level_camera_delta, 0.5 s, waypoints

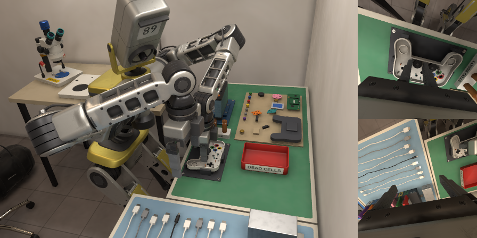R -26 490 588, 0 100 0, 39 0 92, 110. L 27 701 838, 0 100 0, 26 0 97, 27. Base. Camera 738, -5 54 84, 100 9 0

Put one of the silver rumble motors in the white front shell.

R500500500500500500500 L520466520 B500500500
